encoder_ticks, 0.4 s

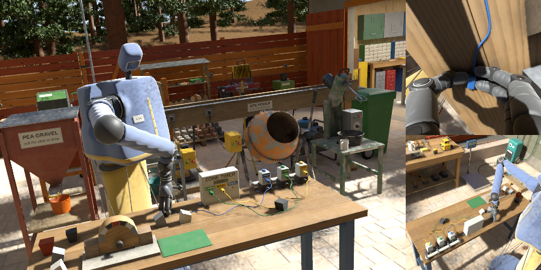R joints 94 33 -127 135 -64 -17 -116, 437 -169 4, -7 -4 -100, 53 -84 0, 12, tips 0 -21 159, 15 11 161, -15 15 161. Torso joints 802. Base. Camera 1750 -1280 852, -65 72 -25, 75 65 -9
3119,2424,602,3586,1322,1850,727,12,0,-21,159,15,11,161,-15,15,161,802,0,0,2048

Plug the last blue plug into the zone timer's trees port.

3124,2426,604,3590,1320,1855,730,0,0,-8,153,15,1,156,-15,6,156,802,0,0,2048
